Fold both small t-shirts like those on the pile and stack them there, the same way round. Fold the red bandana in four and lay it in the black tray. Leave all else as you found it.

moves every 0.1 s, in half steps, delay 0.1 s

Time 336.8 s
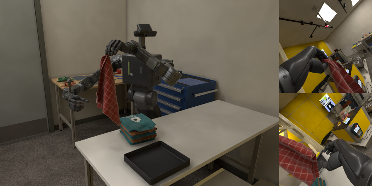C517 R417600546594509467467500406032t515523624i521570625m504570625r488571622l472573610e392601662 L456527537457557430530582549000t516454621i521442625m504446623r487447622l472445609e546560553

R518496499r500499500l500499500
R527496498i500499500m500499500
R530496496i500499500m501500500r500499500
R532498495t500505499i500498500m500499500
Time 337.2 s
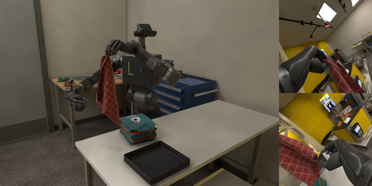C517 R420600546594509467467500406031t515524624i521570625m504570625r488570622l472572610e393602662 L456527537457557430530582549000t516454621i521442625m504446623r487447622l472445609e546560553

R534498494t500501500m500499500r500499500l500499500e501498495
R535498493t500504500i500498500 Le504494500
R535496493t499499500i500499500m500499500r500499500l500499500
R538496494m500499500
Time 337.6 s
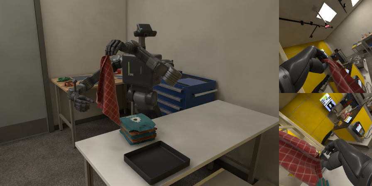C517 R428600544594509467467500405026t515527624i521568625m504569625r488569622l472571610e393602661 L456527537457557430530582549000t516454621i521442625m504446623r487447622l472445609e547559553

R537498492m500499500r500499500l500499500
R537498492
R534500492t500499500
R533500493t501504500i500498500m500499500
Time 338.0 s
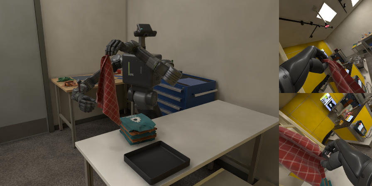C517 R435600542594509467467500406028t515525624i521568625m504568625r488568622l472571610e395602659 L456527537457557430530582549000t516454621i521442625m504446623r487447622l472445609e547559553

R530500492t500501500i500499500
R525498495t500504500i500498500m500499500
R520498495t500499500i500501500
R513498499
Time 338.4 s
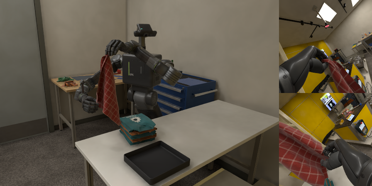C517 R440601541594509467467500406023t515528624i521566625m504567625r488568622l472571610e396603657 L456527537457557430530582549000t516454621i521442625m504446623r487447622l472445609e547559553

R506498499m500501500
R501498502
hold
hold
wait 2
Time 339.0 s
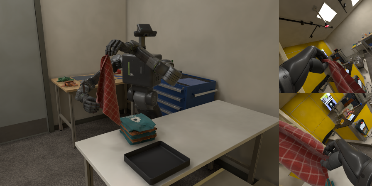C517 R440601540594509467467500406026t515527624i521567625m504568625r488568622l472571610e397603657 L456527537457557430530582549000t516454621i521442625m504446623r487447622l472445609e547559553

R499498503
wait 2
Rr500497500l500497500
R501498502t500505499i500497499m500499499r500495500l500494500
Rt500501500i500498500m500498500r500498500l500498500
Rt500503500i500496500m500496500r500497500l501497500
Rt500502501
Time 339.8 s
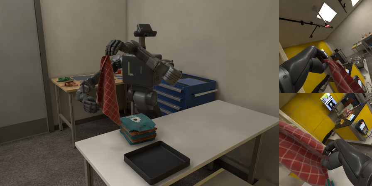C517 R440601540594509467467500406022t515529624i521565625m504567625r488565622l472567610e397603657 L456527537457557430530582549000t516454621i521442625m504446623r487447622l472445609e547559553

Rt500501500i500499500m501500500
Rt501508498i500496499m500498499
Rt500503500i500497500m500496500r500498500l500498500
Rt500502500i500499500m499500500
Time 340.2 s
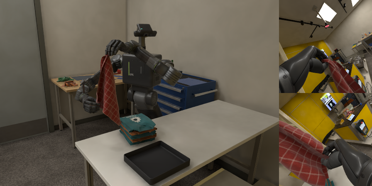C517 R440601540594509467467500406012t516535623i521561625m504563625r488562622l473564610e397603657 L456527537457557430530582549000t516454621i521442625m504446623r487447622l472445609e547559553

Rt499497501m500500501r500498500
Rt499500500i500500501
Rt500507498i500496499m500497499
Rt500499500i500501500m500499500
Rt501503499i500498499m500498499r500497500l500497500
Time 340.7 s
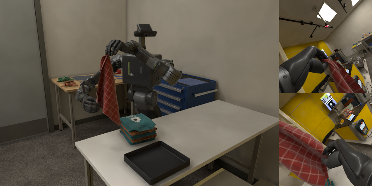C517 R440601540594509467467500406009t515537623i521559625m504561625r488560622l473563610e397603657 L456527537457557430530582549000t516454621i521442625m504446623r487447622l472445609e547559553

Rt500497502i500500501m500499501
Rt500499500i500501500m500501500r500498500
Rt500505498i500497499m500498499
Rt500501500i500499500m500499500
Rt500504500i500497500m500498500
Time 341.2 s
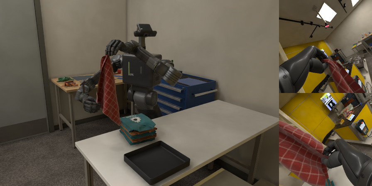C517 R440601540594509467467500406009t515536623i521559625m504561625r488558622l473560610e397603657 L456527537457557430530582549000t516454621i521442625m504446623r487447622l472445609e547559553

Rt501509498i500495499m500498500
Rt500498501i500499500m500499500
Rt500498500r500496500l500496500
Rt500504499i500498500m500498500
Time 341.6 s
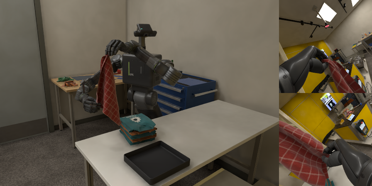C517 R440601540594509467467500406003t516539623i521556625m504559625r488558622l473560610e397603657 L456527537457557430530582549000t516454621i521442625m504446623r487447622l472445609e547559553

Rt501513496i500494498m500497499
Rt499497501i500500501m500499500r500498500l500497500
Ri500501501m500496501r500495500l500494500
Ri500501500r500494500
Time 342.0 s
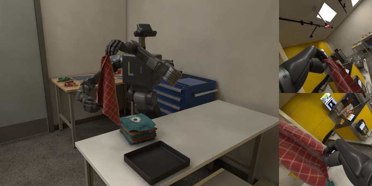C517 R440601540594509467467500406001t515541623i521556625m504557625r488553622l473555610e397603657 L456527537457557430530582549000t516454621i521442625m504446623r487447622l472445609e547559553

Rt500497501m500495500r500495500l500495499
Rm500494500
Rm500495500
Rt500501500m500499500r500501499l500502500
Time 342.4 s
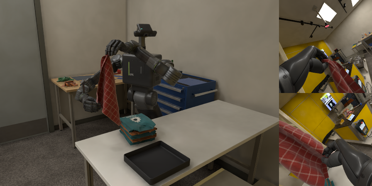C517 R440601540594509467467500406002t515536624i521557625m504550626r488548622l472549609e397603657 L456527537457557430530582549000t516454621i521442625m504446623r487447622l472445609e547559553

Rt501509498i500496499m500499499l500501500
Rt502515495i499492498m500498498
Rt502516494i499491497m500496498
Rt501514494r500499501
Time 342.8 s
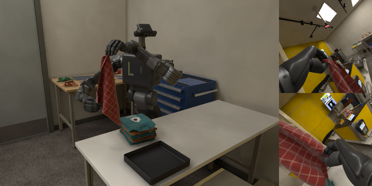C517 R440601540594509467467500406000t516541623i521555625m504550625r488549621l472550609e397603657 L456527537457557430530582549000t516454621i521442625m504446623r487447622l472445609e547559553

Rt501514495
Rr500499500
hold
Ri500492497r500499500l500499500
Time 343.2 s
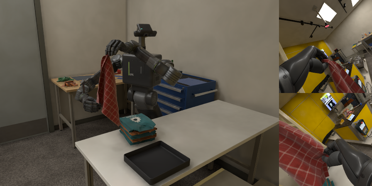C517 R440601540594509467467500406000t516542623i521555625m503550625r488547622l472550609e397603657 L456527537457557430530582549000t516454621i521442625m504446623r487447622l472445609e547559553

hold
Ri499491497
hold
Rm501495498
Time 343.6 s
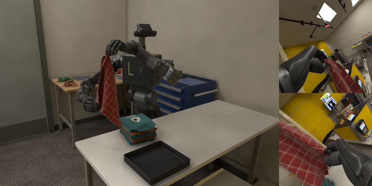C517 R440601540594509467467500406000t516542623i521555625m503550625r488547622l472549609e397603657 L456527537457557430530582549000t516454621i521442625m504446623r487447622l472445609e547559553

Rt501514495
Rm501495497
hold
Rt501514494m501494497
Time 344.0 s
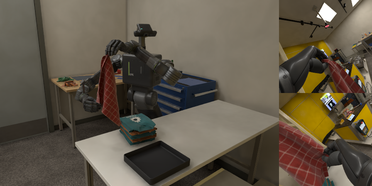C517 R440601540594509467467500406000t516543624i521555625m504550626r488547622l472549609e397603657 L456527537457557430530582549000t516454621i521442625m504446623r487447622l472445609e547559553

hold
hold
hold
hold
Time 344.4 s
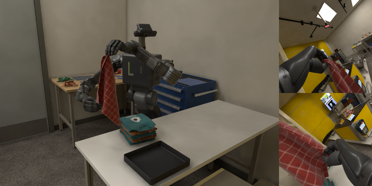C517 R440601540594509467467500406000t516542623i521555625m504549626r488547622l472549609e397603657 L456527537457557430530582549000t516454621i521442625m504446623r487447622l472445609e547559553

hold
hold
hold
hold
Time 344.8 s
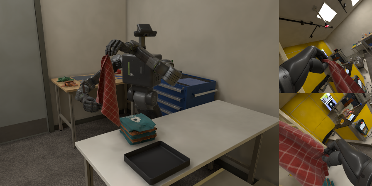C517 R440601540594509467467500406000t516542623i521555625m504549626r488547622l472549609e397603657 L456527537457557430530582549000t516454621i521442625m504446623r487447622l472445609e547559553

hold
hold
hold
hold
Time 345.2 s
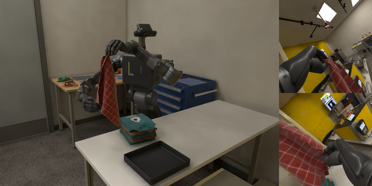C517 R440601540594509467467500406000t516542623i521555625m504549626r488547622l472549609e397603657 L456527537457557430530582549000t516454621i521442625m504446623r487447622l472445609e547559553

hold
Re515518498
Re529532497
R504498502e536540495
Re538538494
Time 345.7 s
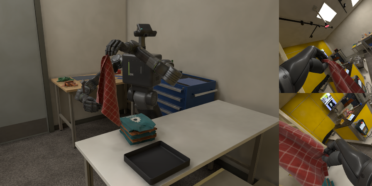C517 R440601540594509467467500406000t516542623i521555625m504549626r488547622l472549609e401608657 L456527537457557430530582549000t516454621i521442625m504446623r487447622l472445609e547559553

Re542536492
R499498503e543534491 L501496502
R492494507499502503500e523522500
R485490513500504507500e497506511
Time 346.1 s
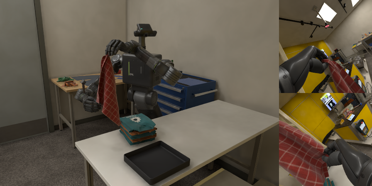C517 R440601540594510467467500406000t516542623i521555625m504549626r488547622l472549609e408614656 L456527537457557430530582549000t516454621i521442625m504446623r487447622l472445609e547559553

R477482520498508513500
R474480524498508517500
R474478527498510517500 L500498504
R474476527498510517500
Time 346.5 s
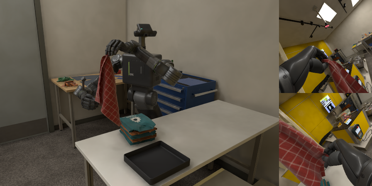C517 R435598544590519462462495408000t516542623i521555625m504549626r488547622l472549609e402612661 L456527537457557430530582549000t516454621i521442625m504446623r487447622l472445609e547559553

R472474528498510520500 L502500503
R471472526499510522500 L502500503498502501500
R470470529499512522500 L502500503
R471470530499514522500 L503500505
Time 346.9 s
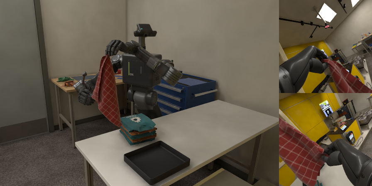C517 R429593549584531455456489411000t516542623i521555625m504549626r488547622l472549609e395608667 L456528537456557430530582548000t516454621i521442625m504446623r487447622l472445609e548559553

R470470531498514524500 L503500505
R470470531498514524500 L503502505
R470470531498514524500 L504502502
R471468533497514527500 L505504504
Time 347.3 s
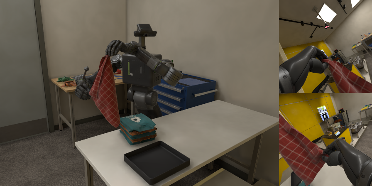C517 R422588554573543446450480416000t516542623i521555625m504549626r488547622l472549609e390604673 L457528538456557430530582548000t516454621i521442625m504446623r487447622l472445609e548560553

R471466533497514527500 L505502504
R473464534497514527500 L506502506
R473462534499516526500 L506504506
R475462533498516529500 L506506506
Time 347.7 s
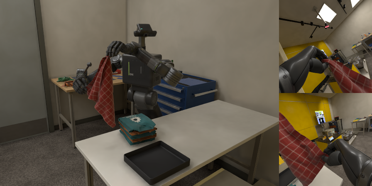C517 R416582561557554439446468422000t516542623i521555625m504549626r488547622l472549609e386601678 L458529538456557430530582548000t516454621i521441625m504446623r487447622l472445609e549560553

R478462531498516529500 L506506506m500502500
R478460531498516529500 L506506506
R483458531498516529500 L507506508i499512496
R485458530498516529500 L508508507
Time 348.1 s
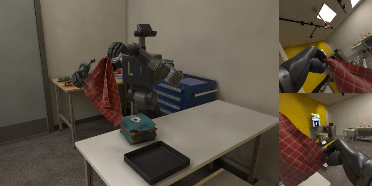C517 R410575566538563432445457429000t516542623i521555625m504549626r488547622l472549609e384598680 L458531539456557430530582548000t516454621i521441625m504446624r487447622l472445609e550561553

R487458530498516529500 L508508507
R488458528498516529500 L508508507t501488495r500501500
R492456526498516529500e487472498 L508510507500502500500m501502499l501501500
R493458525497516527500 L508510507i499512496
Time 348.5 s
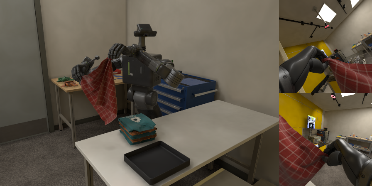C517 R407567571517567428447445435000t516542624i521555625m504549626r488547622l472549609e381593680 L460533540456557430530582548000t516454621i522442625m504446624r487448622l472446609e551563553

R496458525497516527500 L509510508
R500458523499516526500 L509510508498500501500
R500458521499514526500 L509510508
R504460519499514526500 L509510508i499513495
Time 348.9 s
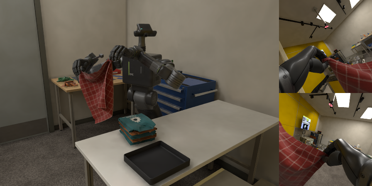C517 R405559576497568427451435442000t516542624i521555625m504549626r488547622l472549609e380588678 L461536542455556430530583547000t516454621i522442626m505446624r487448622l473446609e553565553

R504462519499514526500 L509510508
R505464518498514524500 L508512509
R507464517500514523500 L508510509
R509466516499512522500 L509510508
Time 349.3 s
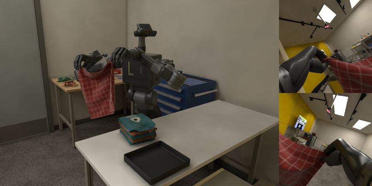C517 R405552579479565427458427447000t516542624i521555625m504549626r488547622l472549609e379584674 L462538543455556430530583547000t516454621i522442626m505446624r487448622l473446609e554566553

R510468513499512522500 L509508508
R509470511498512520500 L509510508
R510472510499510519500 L507508508
R510474510498510517500e499476482 L507508508
